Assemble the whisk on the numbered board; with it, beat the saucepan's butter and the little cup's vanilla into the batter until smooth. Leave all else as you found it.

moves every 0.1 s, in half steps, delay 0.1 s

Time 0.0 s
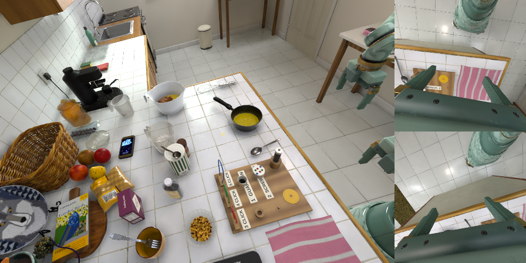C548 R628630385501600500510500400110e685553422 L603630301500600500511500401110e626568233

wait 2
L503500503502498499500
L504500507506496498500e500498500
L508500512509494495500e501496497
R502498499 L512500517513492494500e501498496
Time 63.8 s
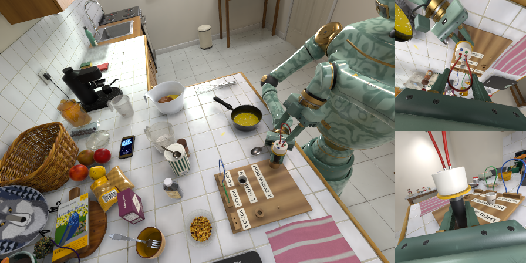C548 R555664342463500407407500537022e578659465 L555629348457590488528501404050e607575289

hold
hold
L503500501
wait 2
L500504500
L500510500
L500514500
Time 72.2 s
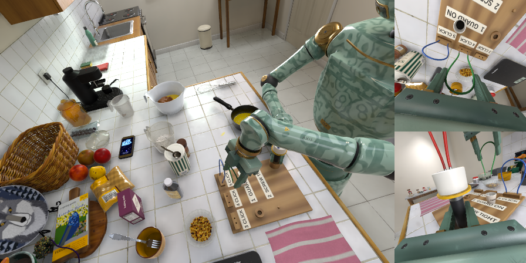C548 R555664342463500407407500537022e578659465 L510635319466592483546501411060e594591299

L563410536498452501500e513422515
L563410538498452501500e516420522
L563410538496450501500e518414534
L563408536496450501500
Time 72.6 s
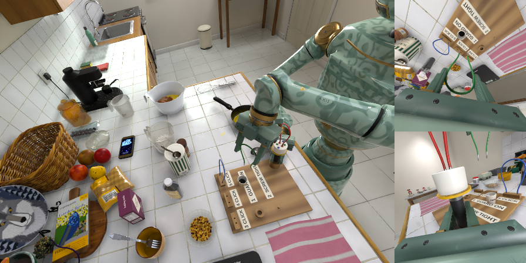C548 R555664342463500407407500537022e578659465 L523617326473592471573500432060e597574303

L563408538497450503500
L566410539499452503500
L566412539498452501500
L566428541498460501500
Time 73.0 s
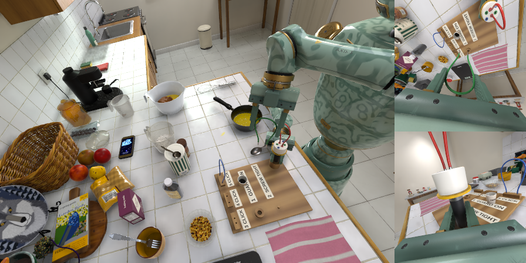C548 R555664342463500407407500537022e578659465 L536598334483591462592501461060e604557313

L570448544498468501500
L572476545500480500500
L570498546
L558514540
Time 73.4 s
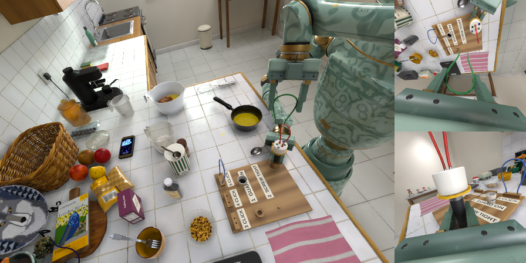C548 R555664342463500407407500537022e578659465 L551592343488590459597502475060e612546319

L542524530
L523536518
L509550508e485516488
L503570501e482520489
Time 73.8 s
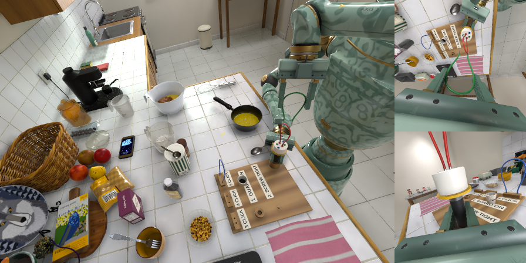C548 R555664342463500407407500537022e578659465 L556600347489590459597501476060e613546318

L502586499500500500500e481520494
L502586499
L501576502
L501552502
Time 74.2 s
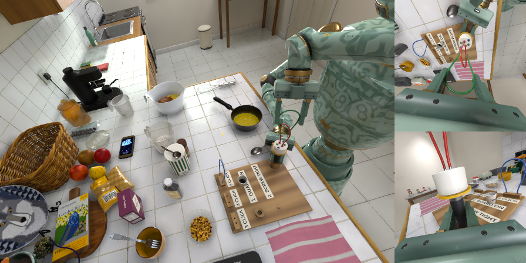C548 R555664342463500407407500537022e578659465 L556617347489590458597501476060e608551317

L503530501
L502510499
hold
hold
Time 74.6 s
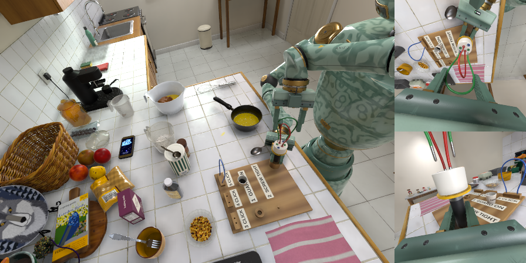C548 R555664342463500407407500537022e578659465 L556621347489590459597501476060e607552316

L501500502
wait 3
L503502501
L504506501500498500500
L504510501
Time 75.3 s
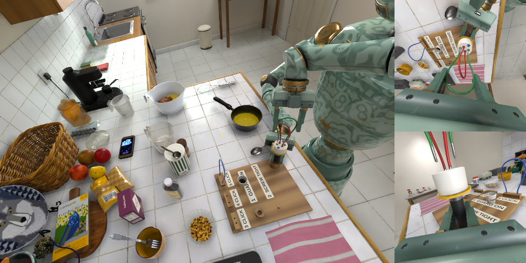C548 R555664342463500407407500537022e578659465 L556622347489590459597501476060e607552316

L502510499
hold
hold
hold
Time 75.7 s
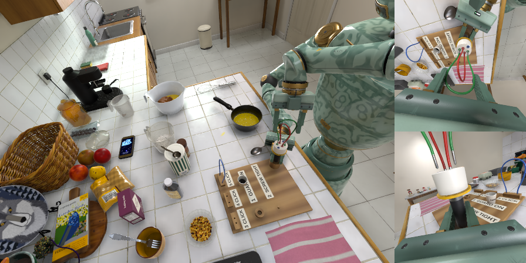C548 R555664342463500407407500537022e578659465 L557623347489590459597501477060e606553316

L501500502
L501504502501500502500
L501508502
L502508499
L502510499
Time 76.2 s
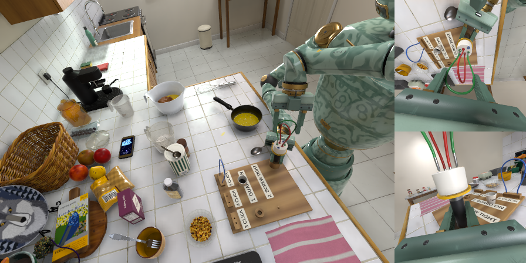C548 R555664342463500407407500537022e578659465 L557625347489590459597502477060e606553316

L502510499
L501510502
L501510502
L500510500
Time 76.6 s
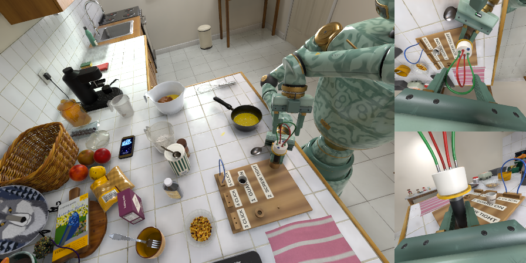C548 R555664342463500407407500537022e578659465 L556627347489590459597502477059e605554316

L502508499
L502506499
L500498500
L500498500
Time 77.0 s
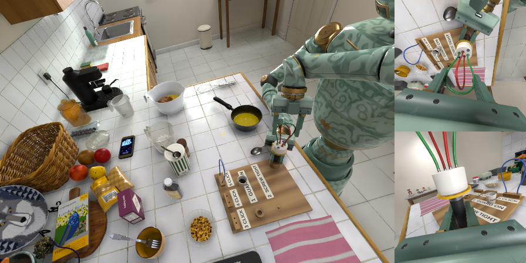C548 R555664342463500407407500537022e578659465 L557628347488590459597502477059e605555316

hold
hold
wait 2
L503504501
L503510501
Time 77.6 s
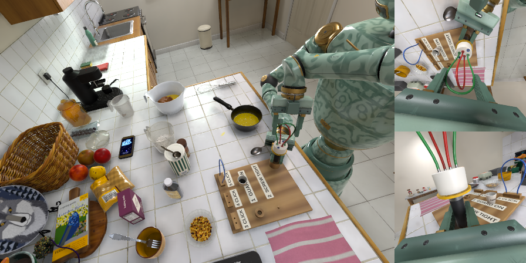C548 R555664342463500407407500537022e578659465 L557628347488590459597502477059e605555316

L503516501
L500520500
hold
hold
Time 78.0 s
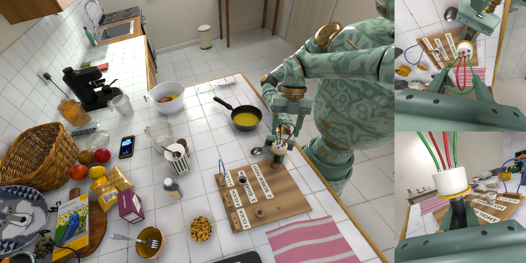C548 R555664342463500407407500537022e578659465 L556628347487590458597503477059e604555316

hold
L504522499
L504524499
L505524496
hold
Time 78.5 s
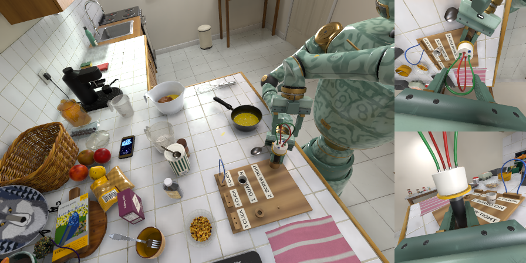C548 R555664342463500407407499537022e578659465 L556628347487590458597504476059e604555316

L505524496501500496500
hold
hold
L505526496
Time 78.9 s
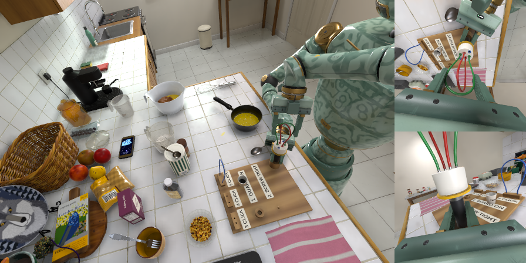C548 R555664342463500407407500537022e578659465 L556628347485590459597505476059e605555316

L505530496
hold
hold
L503520497
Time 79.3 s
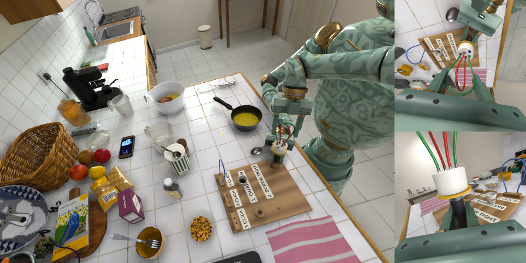C548 R555664342463500407407500537022e578659465 L556628347485590459597506476059e605555316

L503510497
L503498497
L506490498
L506488498
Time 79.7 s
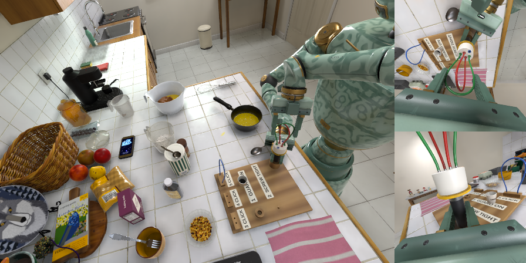C548 R555664342463501407407501537022e577658465 L556628347486590459597505476059e605554316

L506490500
hold
hold
L502498499500500500500
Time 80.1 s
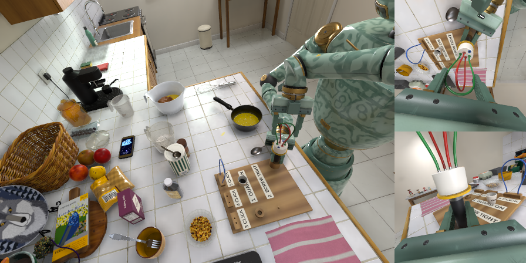C548 R555663342463501407407501537022e577658465 L556628347486590459597505476059e605554316

hold
hold
hold
L501498502500500500500
hold
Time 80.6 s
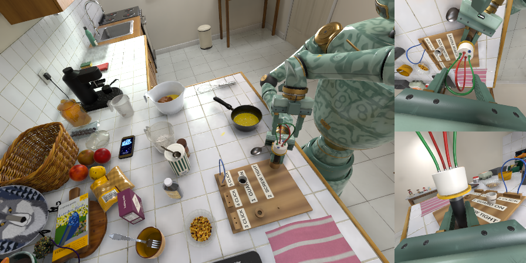C548 R555663342463501407407501537022e577658465 L556628347485590460597506476059e605554315

L502498499
hold
hold
L502498499499500498513
hold
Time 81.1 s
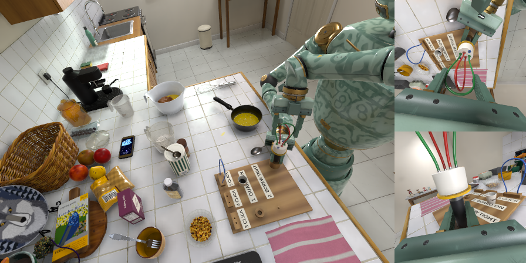C548 R555664342463501407407501537022e578659465 L556628347485590460597506476062e605554315

hold
hold
L501492502497500499500
L503478501498500494500
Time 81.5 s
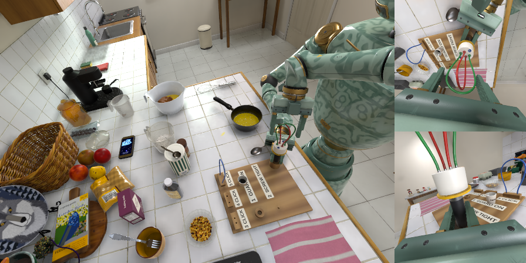C548 R555664342463500407407500537022e578659465 L556628347485590460597505476072e605554315

L503460501497500492503
L498442501
L487434500499506498507
L470434498501516497500
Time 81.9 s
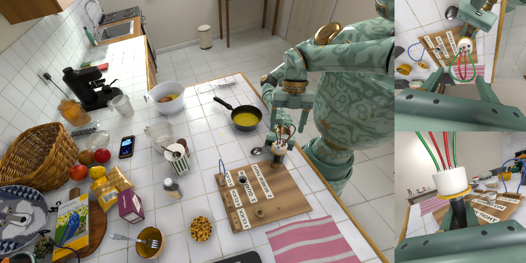C548 R555664342463500407407500537022e578659465 L556618347488590459597501476082e608550317

L447450492503528497500
L424478487505540496500
L414512482503548495500
L413542481501554497500
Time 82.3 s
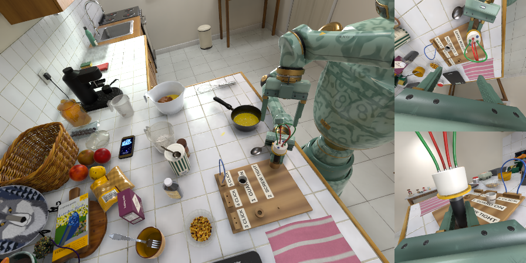C548 R555664342463500407407500537022e578659465 L543610345482592465589500454082e603557314

L413562481500556500500e453592459
L415574478500556500500e456596464
L416580477500556500500
L418580481500556500500
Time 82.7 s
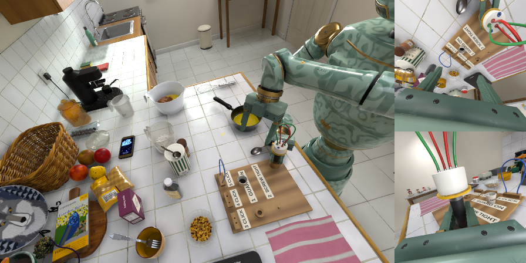C548 R555664342463501407407500537022e578659465 L525623341472592474565498424082e594575308

L422578482501554502500
L427572482501550502500
L441560486501542502500
L459542491499530503500
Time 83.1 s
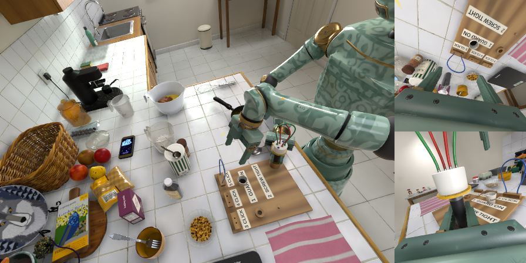C548 R555664342463501407407500537022e578659465 L509639336465593487533499405082e590591307

L478524497499518503500
L492510501
hold
hold
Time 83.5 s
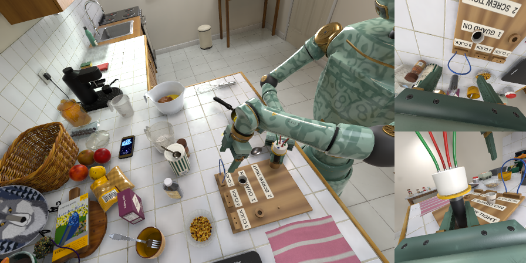C548 R555664342463500407407500537022e578659465 L505643336463592490522498402082e589595308

L498506501501500502500
L494516502502502506500
L487536500503502508500
L480552498501502510500
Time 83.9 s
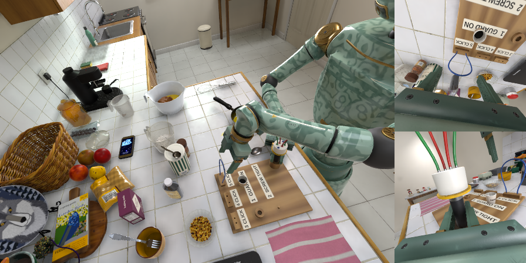C548 R555664342463500407407500537022e578659465 L503647336460591492521500402082e589597307

L476560498501502508500
L474556498
L480540498
L489524499
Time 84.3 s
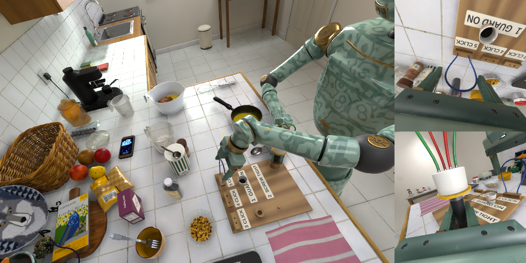C548 R555664342463500407407500537022e578659465 L498658335457590492520501402082e587605310

hold
hold
L502498499
hold
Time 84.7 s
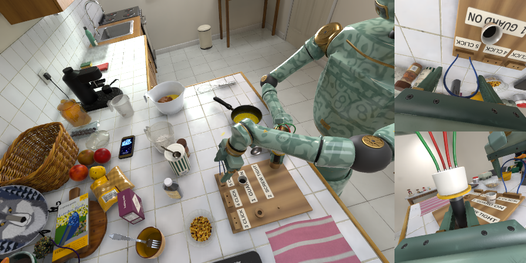C548 R555664342463500407407500537022e578659465 L497660335457590492520501402082e587605310

L500498500500500500460
L500498500500500500460
L501500502500500500460
L502500499500500500490
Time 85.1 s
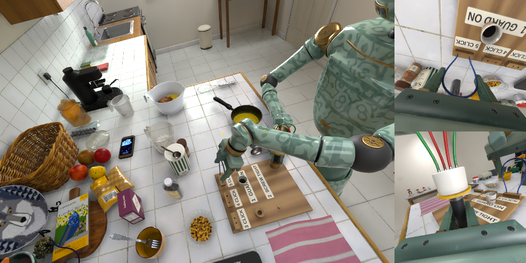C548 R555664342463500407407500537022e578659465 L497660335457590492520501402069e587605310

L502500499500500500490
L502500499500500500490
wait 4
L503492501
L503482501
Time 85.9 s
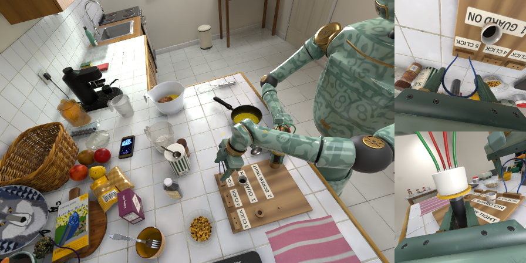C548 R555664342463500407407500537022e578659465 L497660335457590492520501402069e587605310

L510462505500502500500
L522444508500504500500
L535426509499512498500e519452468
L546414512499522498500
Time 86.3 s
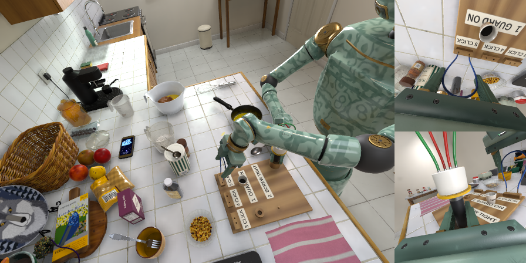C548 R555664342463500407407500537022e578659465 L500653336456590493519501402069e588602308

L554406518501534496500
L557402519500540494500
L559402518500544494500
L559402520500546494500
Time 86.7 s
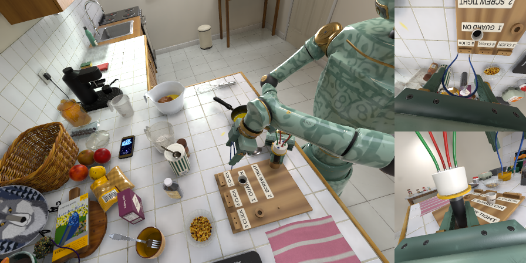C548 R555664342463500407407500537022e578659465 L511632339458591503494500400069e595590298

L559402520500546494500
L559400520500546494500
L561400518498546494500
L561402520498544494500
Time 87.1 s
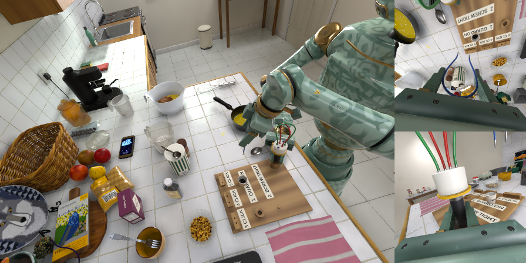C548 R555664342463500407407500537022e578659465 L524612343464592516462501408069e600581294

L561404520500544494500
L563410519501542496500
L570432519501534496500
L576458519499524496500
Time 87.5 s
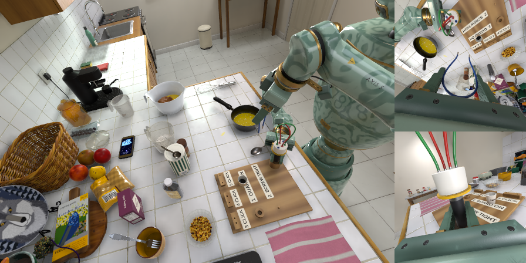C548 R555664342463500407407500537022e578659465 L537593346473593524436501423069e604573294

L580484520
L576504519
L560518516502502499500
L539526510
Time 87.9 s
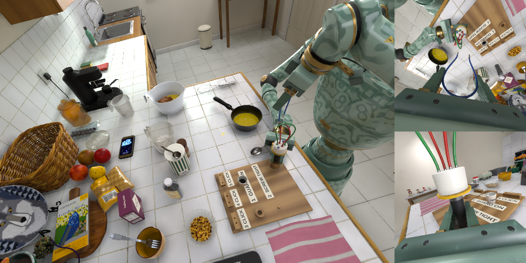C548 R555664342463500407407500537022e578659465 L552591350475593526431501428069e610572288

L519540506
L507558502
L503578501
L500592500
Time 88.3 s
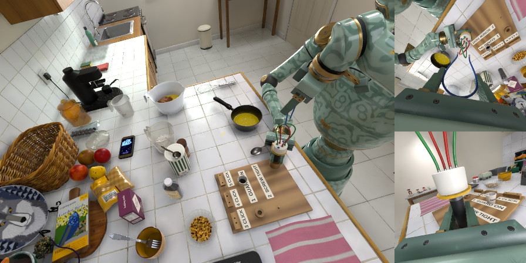C548 R555664342463501407407500537022e578659465 L556601351476593526430502429069e610579284

L501590502
L503576501
L503552501
L502528499
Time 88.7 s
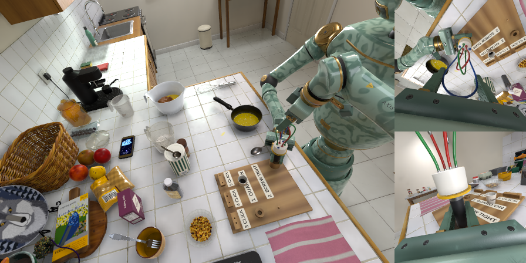C548 R555664342463501407407500537022e578659465 L556619351476593526430502429069e610588281

L500510500
hold
hold
hold
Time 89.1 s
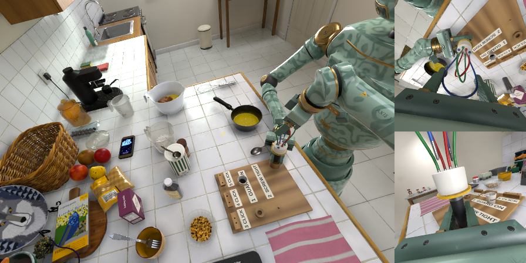C548 R555664342463500407407500537022e578659465 L556621351476593526430502429069e610589281

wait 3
L502504499
L503506497
L503506497
L502504499
hold
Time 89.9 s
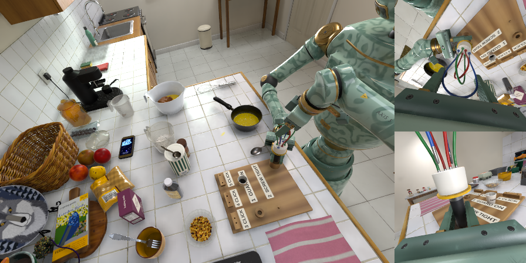C548 R555664342463500407407500537022e578659465 L556622350476593527430502429069e610590280

L501500502
hold
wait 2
L500502500
L500506500503500501500
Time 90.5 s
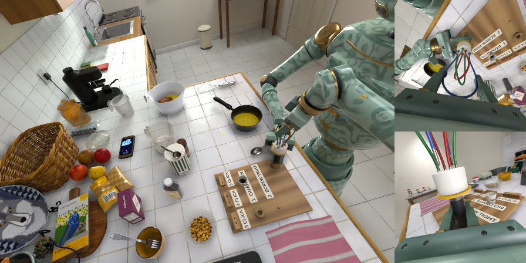C548 R555664342463500407407500537022e578659465 L556623350476593526430502429069e610590280

L500508500
L500508500
L501510502
L501510502
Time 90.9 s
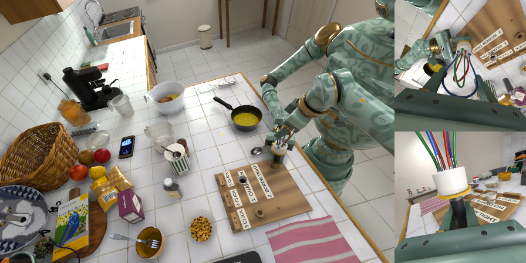C548 R555664342463501407407500537022e578659465 L556624350476593527430503429069e610591280

L501496502
hold
hold
hold
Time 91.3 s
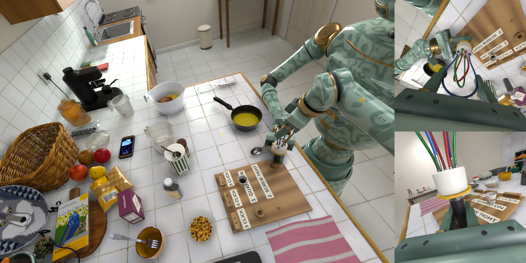C548 R555664342463500407407500537022e578659465 L556624351476593528430503429069e610591280

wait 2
L502498499
L502496499
L500492500
L500490500
L501492502
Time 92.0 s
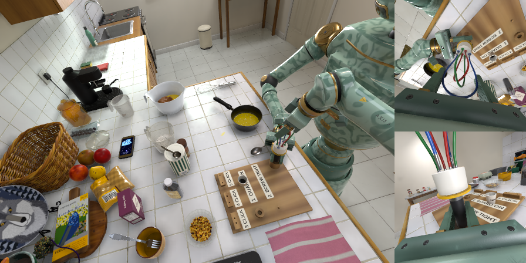C548 R555664342463500407407500537022e578659465 L555623350476593527430503429069e610591280

L503494501
hold
hold
hold
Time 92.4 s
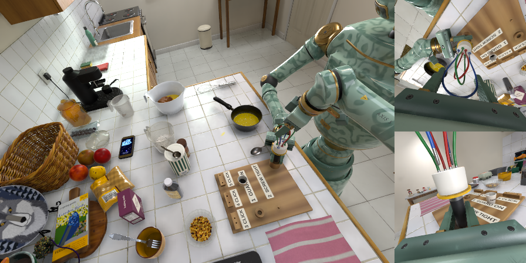C548 R555664342463500407407500537022e578659465 L556622350476593528430503429069e610590280

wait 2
L501500502
L501504502499498498500
L501510502
L500510500
L500510500
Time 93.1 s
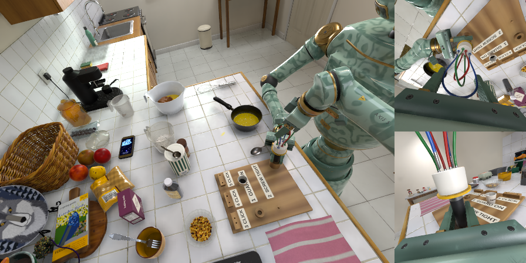C548 R555664342463500407407500537022e578659465 L555624351476593527431503428069e610591280

L503510501
L503510501
L501510502
L500510500
